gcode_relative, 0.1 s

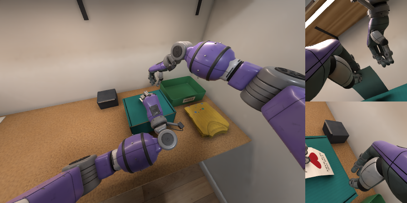R 636 -14 198, 2 3 -100, 54 84 4, 14, tips 15 32 124, 21 61 126, 4 61 125, -13 62 122. L 528 22 194, 85 33 -41, -34 -23 -91, 0, tips 15 -38 123, 21 -49 124, 4 -52 124, -13 -47 122. Base. Head 0 46. Camera 166 0 538, 70 0 -72, 0 -100 0

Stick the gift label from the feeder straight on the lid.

T1 G91 G1 X0.0 Y0.0 Z0.0 A0.0 B0.0 C0.0 S13.5
T2 G91 G1 X-0.8 Y0.6 Z-3.5
